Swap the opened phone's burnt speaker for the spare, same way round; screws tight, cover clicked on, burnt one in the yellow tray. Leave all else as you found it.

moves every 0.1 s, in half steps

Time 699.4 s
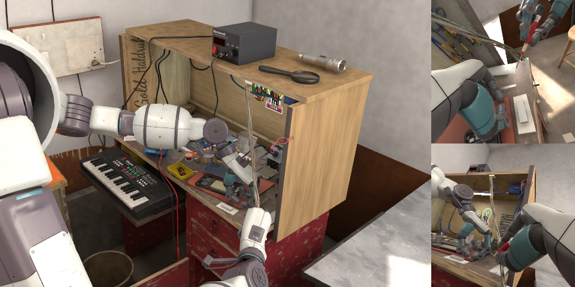C528 R531690490507550586536418544000t522543653i525570655m509556579e464661338 L524708530495599491411500546000t524455633i527428636m509445593e394640549

L499504498
L500500500
hold
hold
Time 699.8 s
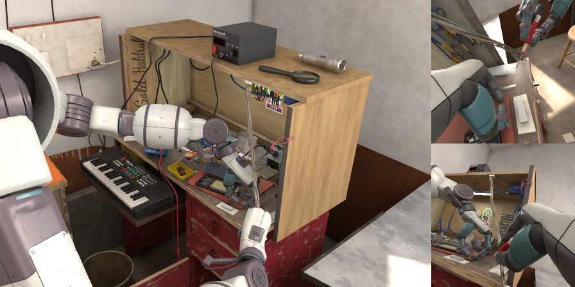C528 R531690490507550586536418544000t522543653i525570655m509556579e464661338 L524708530495599491411500546000t524455633i527428636m509445593e394640549

hold
hold
hold
hold
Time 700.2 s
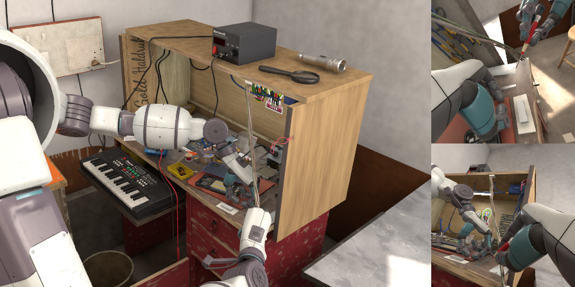C528 R531690490507550586536418544000t522543653i525570655m509556579e464661338 L524708530495599491411500546000t524455633i527428636m509445593e394640549

hold
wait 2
L500502500
L499504498
hold
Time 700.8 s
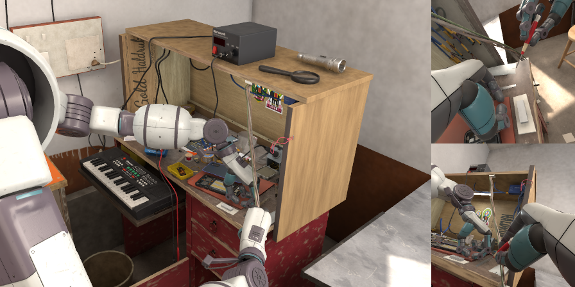C528 R531690490507550586536418544000t522543653i525570655m509556579e464661338 L524708529495599491411500546000t524455633i527428635m509445593e394640549

L500506500
L500504500
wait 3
Lt500497500i500503500
Lt500495500i500505500
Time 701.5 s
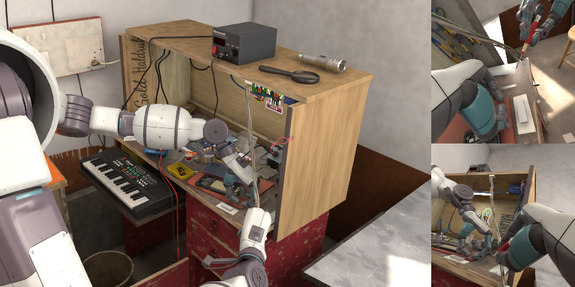C528 R531690490507550586536418544000t522543653i525570655m509556579e464661338 L524708529495599491411500546000t524454633i527429635m509445593e394640549

Li501505500
L498504501t500496500i500505500
Lt500500499i500501499m500500499
Lt501497498i501503498m500501496
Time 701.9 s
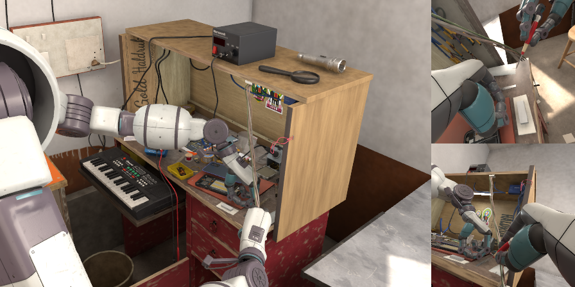C528 R531690490507550586536418544000t522543653i525570655m509556579e464661338 L524708529495599491411500546000t524450633i527433636m509445593e394640549

Li501504498
Lm500500496
Lm500500496
Lm500500496
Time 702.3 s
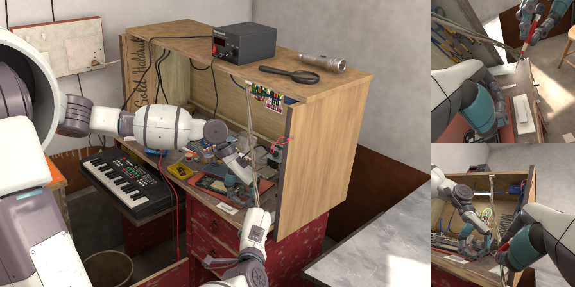C528 R531690490507550586536418544000t522543653i525570655m509556579e464661338 L524708529495599491411500546000t524450632i528434635m509446587e394640549

Lm500500496
Lm500500496
Rt500509497 Lm500500497
Lm500499497
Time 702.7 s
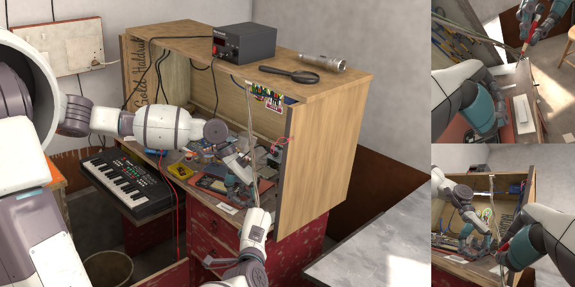C528 R531690490507550586536418544000t522543653i525570655m509556579e464661338 L524708529495599491411500546000t524450632i528434635m509446583e394640549

hold
L500500500
hold
L500502500
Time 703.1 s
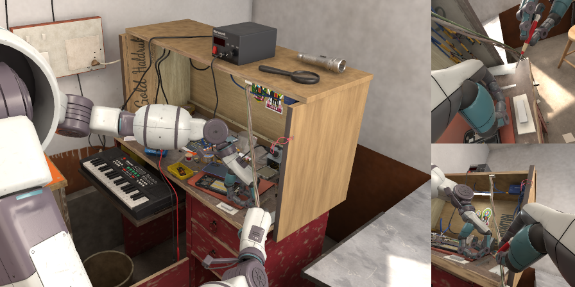C528 R531690490507550586536418544000t521543653i525570655m509556579e464661338 L524708529495599491411500546000t524450632i528434635m509445581e394640549

L498500501t500499500i500501500m500500501
Lm500501502
L500498500m500501503
Lm500500503
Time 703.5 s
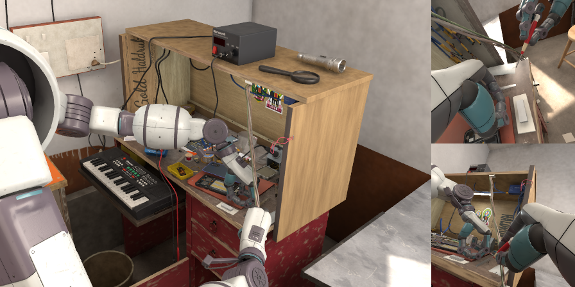C528 R531690490507550586536418544000t521543653i525570655m509556579e464661338 L524708530495599491411500546000t524450633i528434635m509445582e393640549

L500498500i500502499
L500498500t500498499
L500496500m500500499
Rt502509498 Lt501497499i501503499m500500498
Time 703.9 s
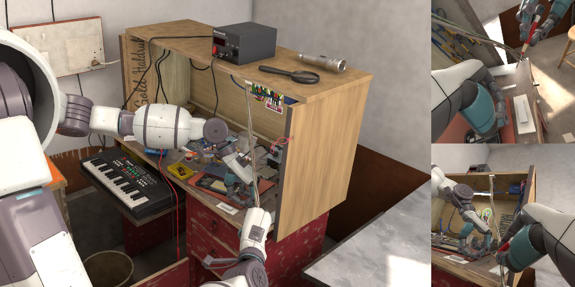C528 R531690490507550586536418544000t521543653i525570655m509556579e464661338 L524707529495599491411500546000t524450633i528434635m509445584e393640550

L500498500t500498499i500502499m500500497
L500498500i500501499m500500499
Lm500500502
hold
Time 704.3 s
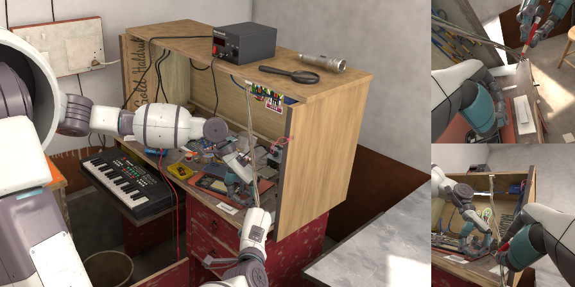C528 R531690490507550586536418544000t521543653i525570655m509556579e464661338 L524707529495599491411500546000t524450633i528433635m509445583e393640550

hold
Lm500500501
hold
L500498500
Lt500499500
L500496500
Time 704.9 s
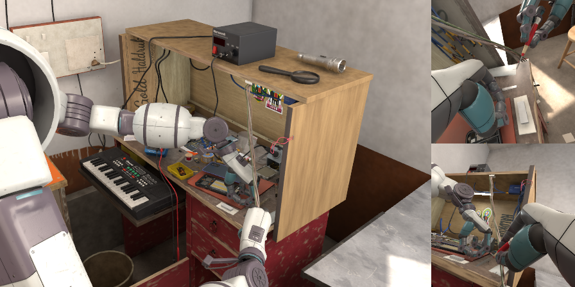C528 R531690490507550586536418544000t521543653i525570655m509556579e464661338 L524706529495599491411500546000t524450633i528433635m509445585e393640550

L500496500
L499496503
L501496504
L503498508
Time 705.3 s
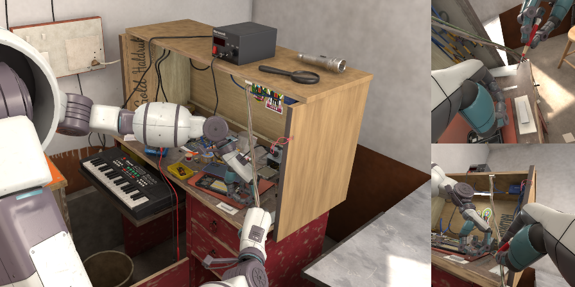C528 R531690490507550586536418544000t521543653i525570655m509556579e464661338 L524706530495599491411500546000t524450633i528433635m509445585e393640550

L504500509
L505500511
L505500511
L503498508
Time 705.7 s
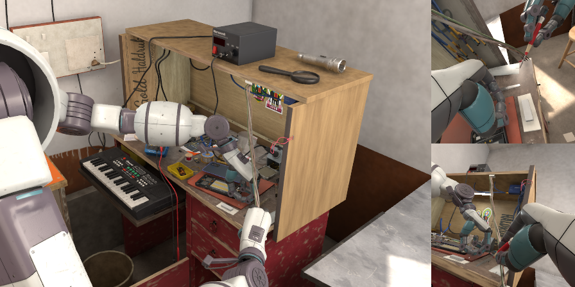C528 R531690490507550586536418544000t521543653i525570655m509556579e464661338 L525706532495599491411500546000t524450633i528433635m509445585e394639550

hold
hold
hold
L493500497
L487502492503500501500
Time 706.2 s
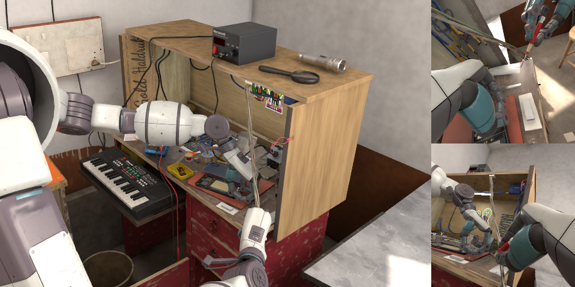C528 R531690490507550586536418544000t521543653i525570655m509556579e464661338 L525705532495599491411500546000t524450633i528433635m509445585e394639550

L483502489
L483502489502502499500
L483502489
L486504490
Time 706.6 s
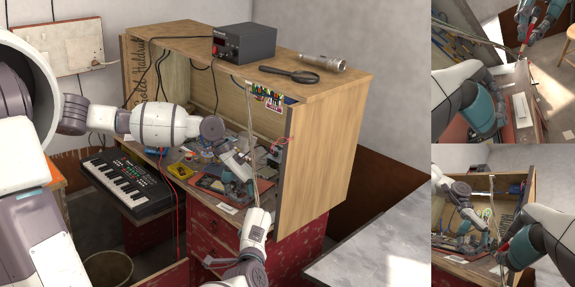C528 R531690490507550586536418544000t521543653i525570655m509556579e464661338 L521706530496600492412500547000t524450633i528433635m509445585e390640551

L491504494501500502500
L496504498
L500504500
L501506502
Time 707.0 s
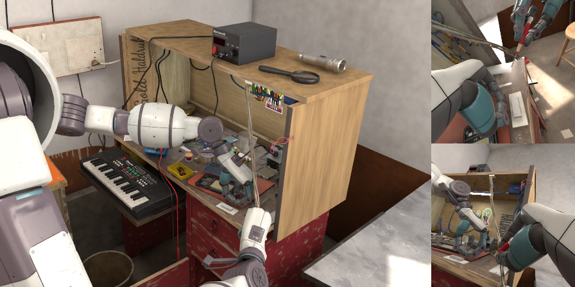C528 R531690490507550586536418544000t521543653i525570655m509556579e464661338 L520706529495600493412499547000t524450633i528433635m509445585e390641551

hold
Rt503510497
hold
hold
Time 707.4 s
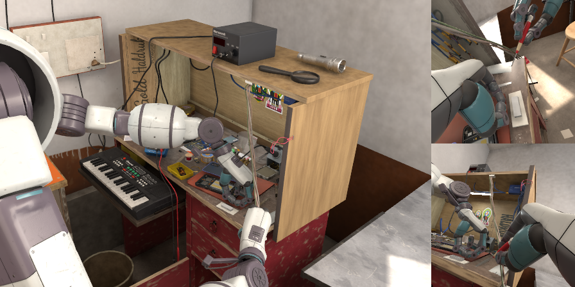C528 R531690490507550586536418544000t522543653i525570655m509556579e464661338 L520707530495600493412499547000t524450633i528433635m509445585e390641551

L503498501
L508498502
L512498504
L510500505
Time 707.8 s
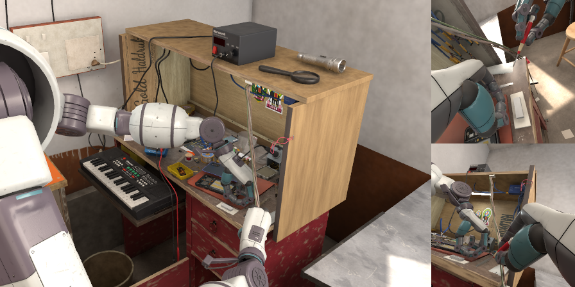C528 R531690490507550586536418544000t522543653i525570655m509556579e464661338 L521707530495600493412499547000t524450633i528433635m509445585e391640551

L509500506
L507500507
L507496510501500497500
L507492510
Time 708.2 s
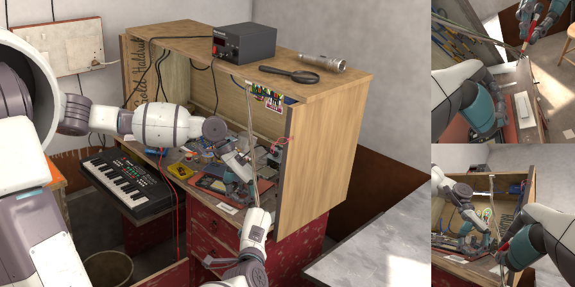C528 R531690490507550586536418544000t522543653i525570655m509556579e464661338 L523706532495600493412499547000t524450633i528433635m509445585e393640550

L506492513
L506494513
hold
hold
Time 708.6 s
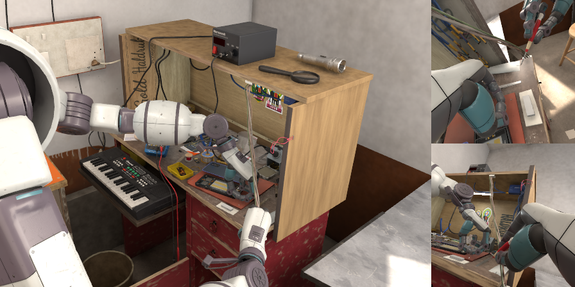C528 R531690490507550586536418544000t522543653i525570655m509556579e464661338 L524705534496600493412500547000t524450633i528433635m509445585e393639551

hold
L495500496
L490500492
L487502487
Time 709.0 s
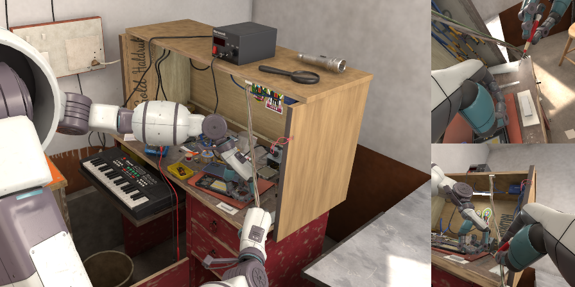C528 R531690490507550586536418544000t522543653i525570655m509556579e464661338 L523705533496600493412500547000t524450633i528433635m509445585e392639551

L489502486
L489504486
L488504489
L489504490
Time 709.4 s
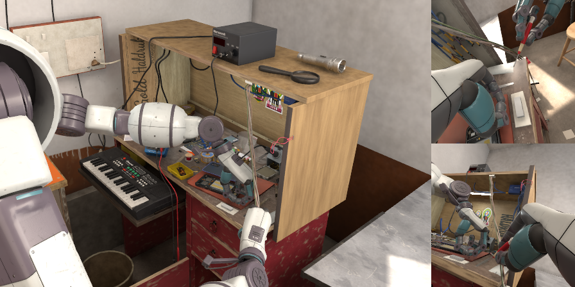C528 R531690490507550586536418544000t522543653i525570655m509556579e464661338 L521706530496600493412500547000t524450633i528433635m509445585e390641551

L493502493
Rt501509497
L499504498
L500504500
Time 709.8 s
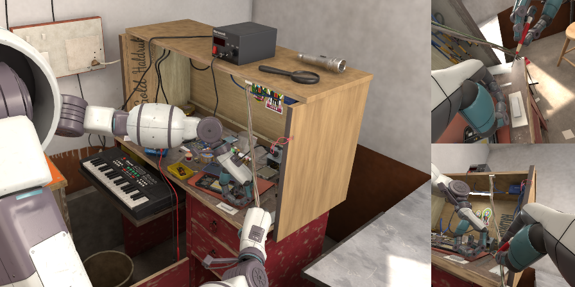C528 R531690490507550586536418544000t522543653i525570655m509556579e464661338 L520707529496600493412500547000t524450633i528433635m509445585e389641551

L502504499
L504502502
L504500502
L504500502
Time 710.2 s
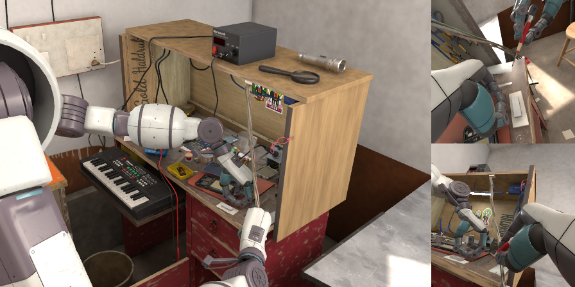C528 R531690490507550586536418544000t522543653i525570655m509556579e464661338 L520707530496600493412500547000t524450633i528433635m509445585e389641551

L506500501
L507500503
hold
L503500501
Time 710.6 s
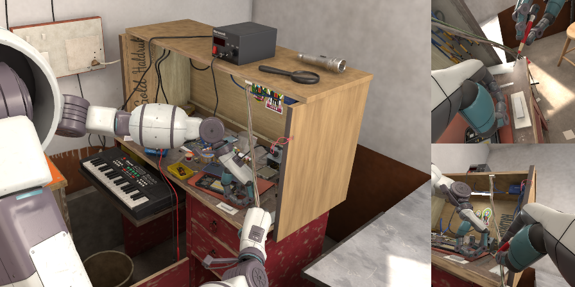C528 R531690490507550586536418544000t522543653i525570655m509556579e464661338 L521707530496600493412500547000t524450633i528433635m509445585e390641550

hold
hold
hold
hold
L501502502
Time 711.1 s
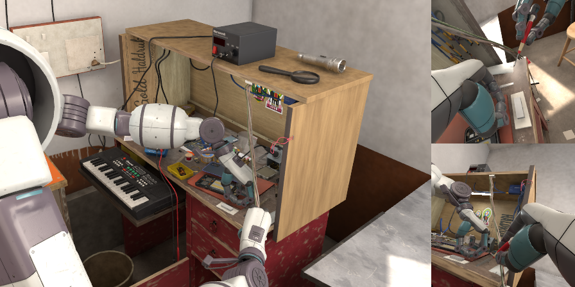C528 R531690490507550586536418544000t522543653i525570655m509556579e464661338 L521707530496600493412500547000t524450633i528433635m509445585e391641550

L503502501
L504500502
L504500502
L504500502
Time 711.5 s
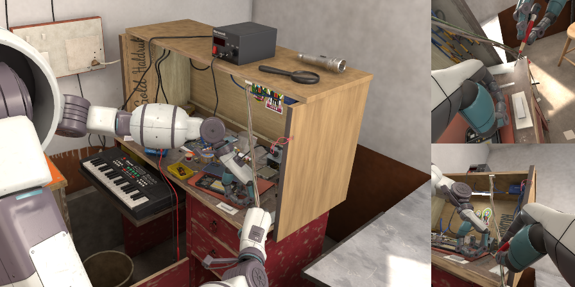C528 R531690490507550586536418544000t522543653i525570655m509556579e464661338 L522707530496600493412500547000t524450633i528433635m509445585e391641550

hold
hold
hold
hold
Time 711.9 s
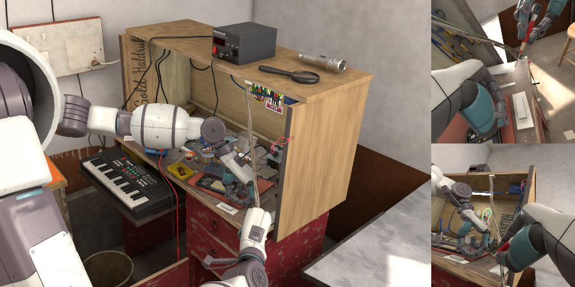C528 R531690490507550586536418544000t522543653i525570655m509556579e464661338 L522707530496600493412500547000t524450633i528433635m509445585e392641550

hold
hold
L504500502
L506500506498498501500
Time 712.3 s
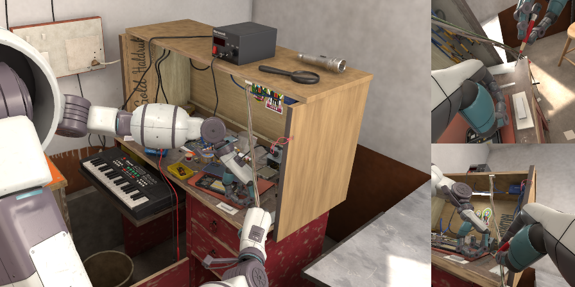C528 R531690490507550586536418544000t522543653i525570655m509556579e464661338 L522707530496600493412500547000t524450633i528433635m509445585e392641550

L507498507
L507498507
L505496508
L502494511
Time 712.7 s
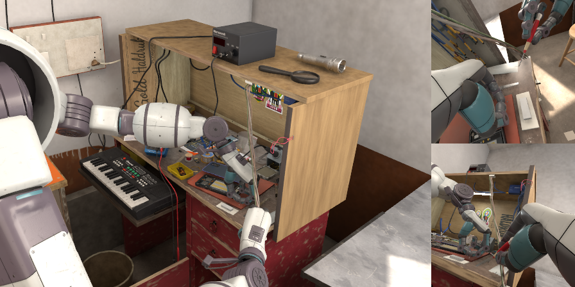C528 R531690490507550586536418544000t522543653i525570655m509556579e464661338 L524707532495600492411500546000t524450633i528433635m509445585e393640550

L500492512e501488509
L499494510e501490509
L500496507
hold
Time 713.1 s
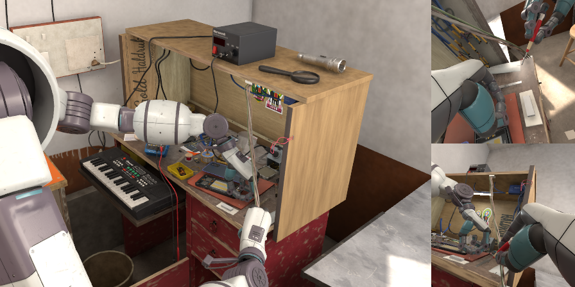C528 R531690490507550586536418544000t522543653i525570655m509556579e464661338 L524706534495600492411500546000t524450633i528433635m509445585e393639551

hold
hold
L497500492
L494502487
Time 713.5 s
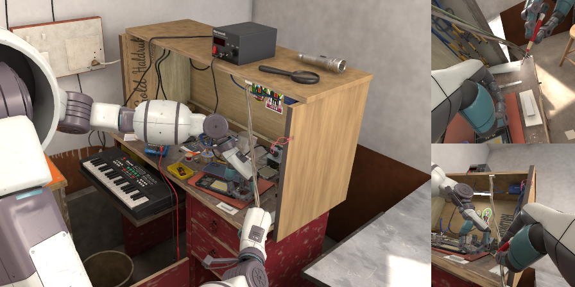C528 R531690490507550586536418544000t522543653i525570655m509556579e464661338 L524705534495600492411500546000t524450633i528433635m509445585e393639551

L492504484
L492504484
L494504483
L496504486
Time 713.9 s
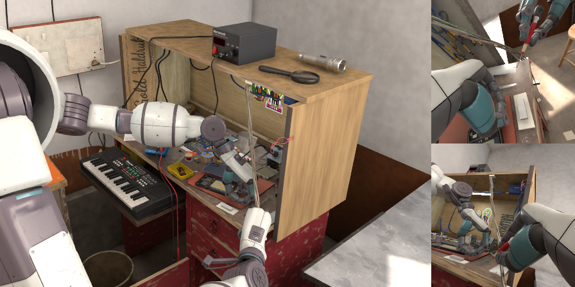C528 R531690490507550586536418544000t522543653i525570655m509556579e464661338 L522706530496600492411500546000t524450633i528433635m509445585e392640551

L496504493
L497504499
L500504500
hold
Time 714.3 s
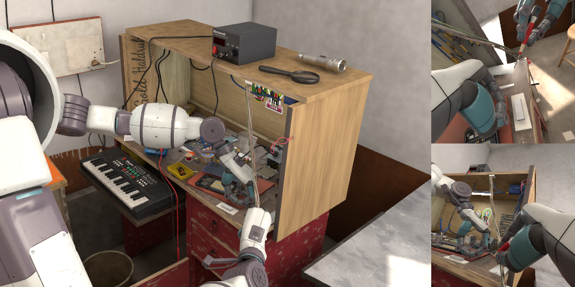C528 R531690490507550586536418544000t522543653i525570655m509556579e464661338 L522707529496600492411500546000t524450633i528433635m509445585e391640551

L500502500
hold
L500502500
L500502500
hold
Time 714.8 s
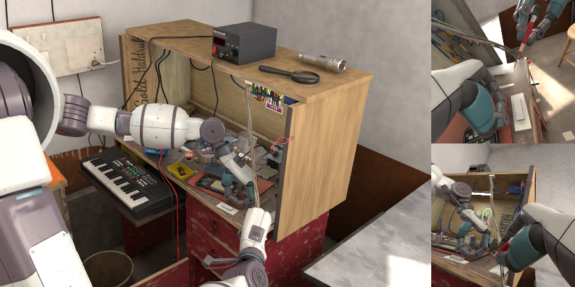C528 R531690490507550586536418544000t522543653i525570655m509556579e464661338 L522707529496600492411500546000t524450633i528433635m509445585e391641550

hold
hold
hold
hold
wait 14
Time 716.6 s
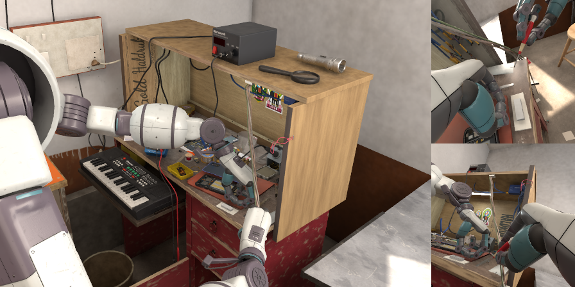C528 R531690490507550586536418544000t522543653i525570655m509556579e464661338 L522707529496600492411500546000t524450633i528433635m509445585e391641550

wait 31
L501500502
hold
L501498504
hold
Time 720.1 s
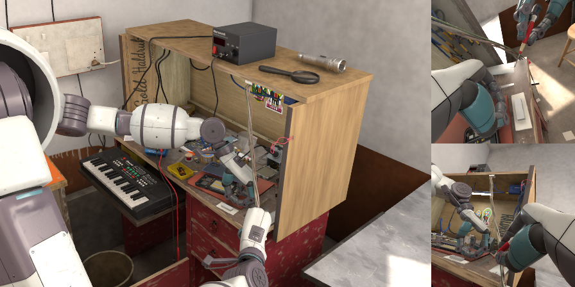C528 R531690490507550586536418544000t522543653i525570655m509556579e464661338 L522707530496600492411500546000t524450633i528433635m509445585e391640550

L501498504
hold
L501500502
L501502502
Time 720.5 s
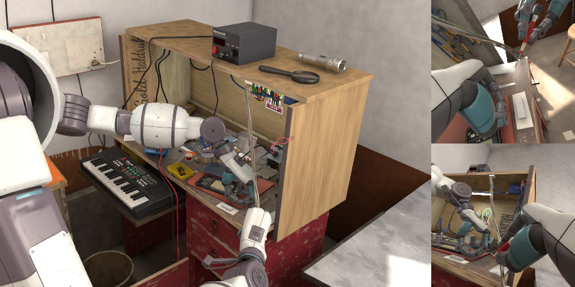C528 R531690490507550586536418544000t522543653i525570655m509556579e464661338 L522707530496600492411500546000t524450633i528433635m509445585e391640551

hold
hold
hold
hold
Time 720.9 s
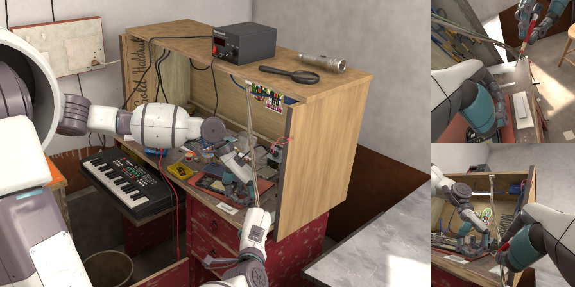C528 R531690490507550586536418544000t522543653i525570655m509556579e464661338 L522707531496600492411500546000t524450633i528433635m509445585e392640550

hold
L500498500
hold
L500496500
hold
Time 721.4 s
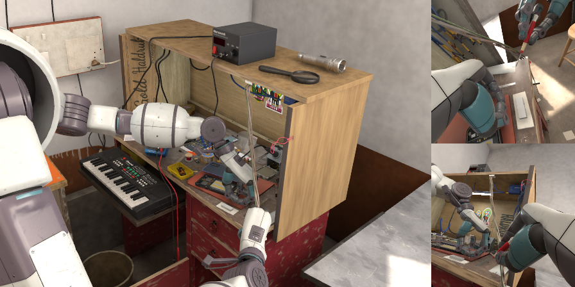C528 R531690490507550586536418544000t522543653i525570655m509556579e464661338 L522707531496600492411500546000t524450633i528433635m509445585e392640551

L502496503
L504494507
L508494509
L510496508
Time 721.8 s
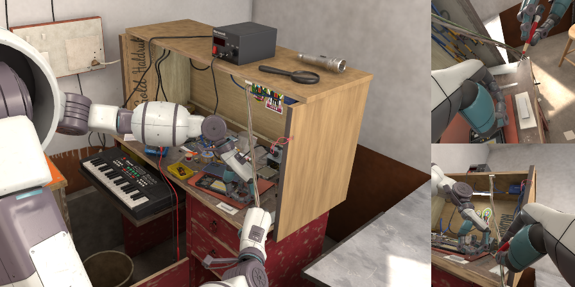C528 R531690490507550586536418544000t522543653i525570655m509556579e464661338 L523706532496600492411500546000t524450633i528433635m509445585e392639551

L511498510
L510498512
hold
hold
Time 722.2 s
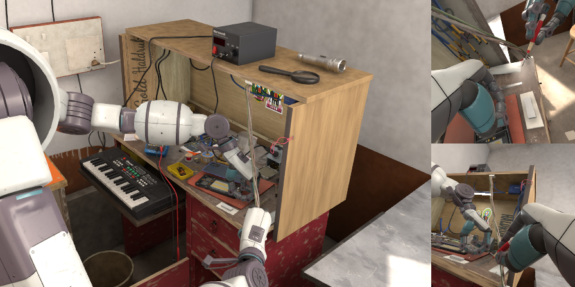C528 R531690490507550586536418544000t522543653i525570655m509556579e464661338 L525705533495600492411500546000t524450633i528433635m509445585e394639550

hold
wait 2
L497502495
L491502489
L487502487
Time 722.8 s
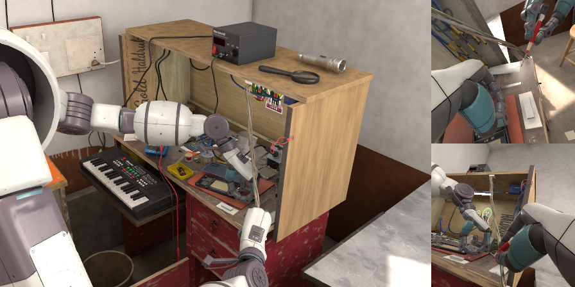C528 R531690490507550586536418544000t522543653i525570655m509556579e464661338 L524706533495600492411500546000t524450633i528433635m509445585e393639550

L487502487
L489504486
L490504488500502500500
L493502493
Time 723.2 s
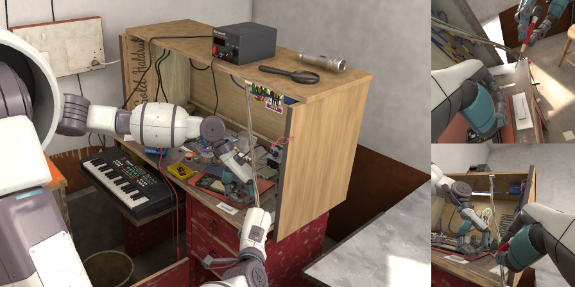C528 R531690490507550586536418544000t522543653i525570655m509556579e464661338 L522706530496600492411500546000t524450633i528433635m509445585e391640551

L497502499
L500504500
hold
hold
